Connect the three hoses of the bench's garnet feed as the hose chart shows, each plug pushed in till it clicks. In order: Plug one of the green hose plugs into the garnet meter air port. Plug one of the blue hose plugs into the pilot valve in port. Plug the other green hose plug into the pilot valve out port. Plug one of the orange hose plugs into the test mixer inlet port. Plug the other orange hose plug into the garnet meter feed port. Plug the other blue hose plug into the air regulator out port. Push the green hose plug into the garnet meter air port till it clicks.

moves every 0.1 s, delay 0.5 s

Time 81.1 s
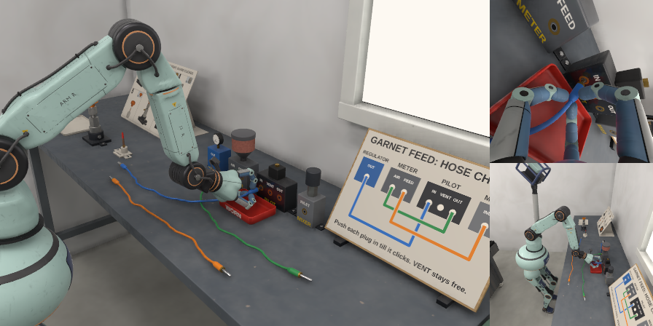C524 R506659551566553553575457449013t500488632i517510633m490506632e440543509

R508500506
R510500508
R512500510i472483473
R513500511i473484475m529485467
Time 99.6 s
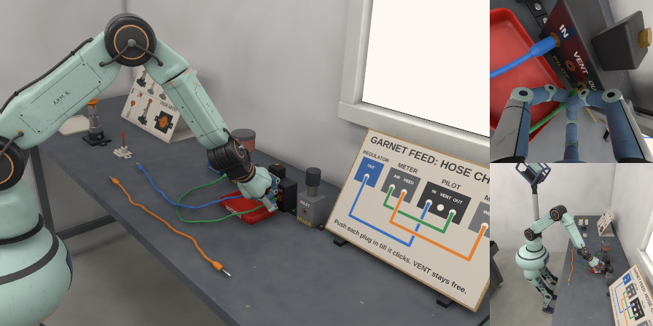C524 R521658537549577541585468457004t500487632i501500622m487508633e440539499

R496504495509501489500t500492500i511506505m493503500
R496503495509500488500t500495500i513508509
R497503496507500490500i515509510m499500500
R498503496506501492500i509506506
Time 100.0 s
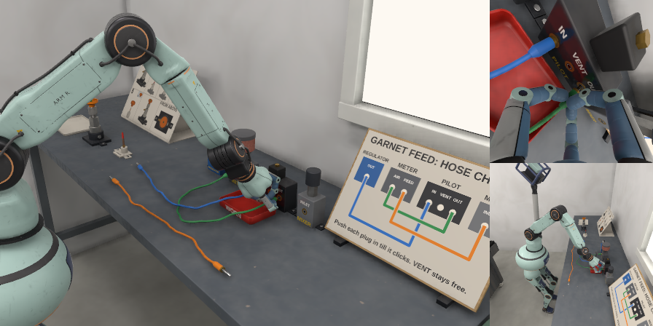C524 R520657537550575543584468457005t500486633i502501623m486509633e440539499

R498502497504501494500i503502502
R498501498502500496500
R499501499t500501500
R500501500501500500500
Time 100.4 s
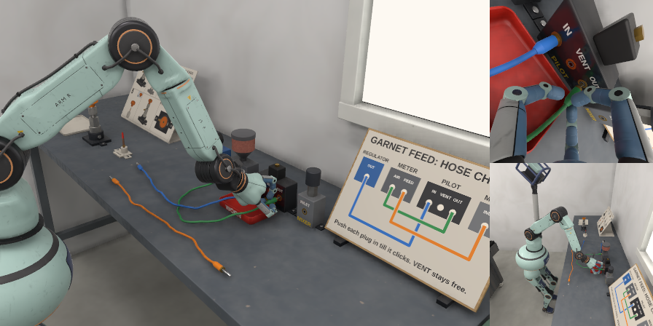C524 R519658536561561550578460452023t500479633i512507629m480512633e443543498

R500500500501500500500
hold
hold
hold
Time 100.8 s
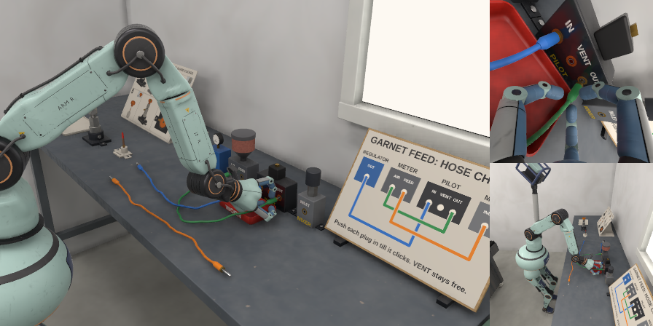C524 R519659535566553553575457450026t500479633i518510632m482511633e445545497

hold
hold
hold
hold
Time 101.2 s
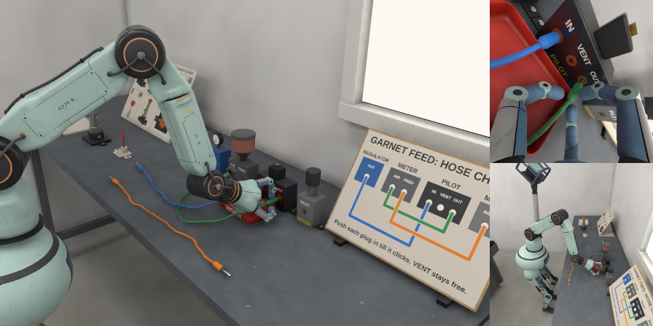C524 R519659535566553553575457449025t500480633i518510632m482511633e445545497

hold
hold
hold
hold
